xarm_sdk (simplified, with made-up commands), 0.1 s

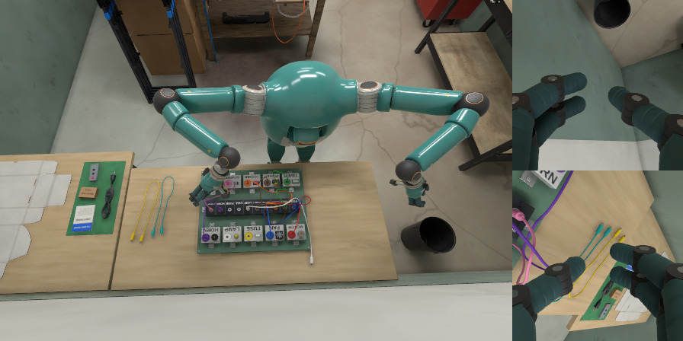R 437 -444 1067, 35 -56 -75, 56 -52 64, 21, tips 0 -19 146, 12 19 147, -12 18 147. L 448 421 1018, 19 61 -77, -87 46 15, 18, tips 0 18 145, 12 -17 146, -12 -18 147. Base. Camera 690 -234 1951, -38 1 -93, 3 100 -1
right.set_servo_cartesian([437.1, -443.5, 1067.0, 139.6, 7.5, 40.7])
right.set_gripper_position(140)
right.move_thumb(0.0, -19.4, 145.7)
right.move_index(11.5, 18.7, 147.0)
right.move_middle(-11.5, 18.2, 146.9)
left.set_servo_cartesian([448.1, 421.2, 1018.0, 168.9, 38.7, -124.8])
left.set_gripper_position(123)
left.move_thumb(0.0, 17.9, 145.0)
left.move_index(11.5, -17.2, 146.5)
left.move_middle(-11.5, -17.8, 146.8)
base.move(0.0, 0.0, 0.0)

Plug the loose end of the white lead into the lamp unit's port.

right.set_servo_cartesian([463.9, -384.6, 1070.0, 138.7, 1.9, 40.1])
right.set_gripper_position(141)
right.move_thumb(0.0, -19.5, 145.6)
right.move_index(11.5, 18.8, 147.0)
right.move_middle(-11.5, 17.6, 147.0)
left.set_servo_cartesian([448.1, 421.3, 1017.9, 169.0, 38.6, -124.8])
left.set_gripper_position(125)
left.move_thumb(0.0, 18.2, 145.0)
left.move_index(11.5, -17.3, 146.8)
left.move_middle(-11.5, -18.2, 146.9)
base.move(0.0, -0.2, 0.0)
